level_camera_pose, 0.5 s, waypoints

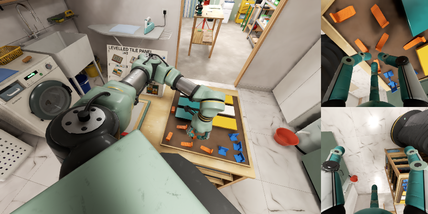R 552 375 -232, 0 100 0, -65 0 76, 142, tips 0 -82 147, 71 41 147, -71 41 147. L 173 557 295, -2 100 1, 32 -1 95, 19, tips 0 18 147, 15 -9 146, -15 -9 147. Base. Head 50 50. Camera 642, 0 77 64, 100 0 0
R638594192500600500435500576142t500500500i500500500m500500500 L543639324498600501532499595019t500500500i500500500m500500500 B500500500 E500500

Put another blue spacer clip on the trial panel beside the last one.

L577641308500600501533499594019 E499500
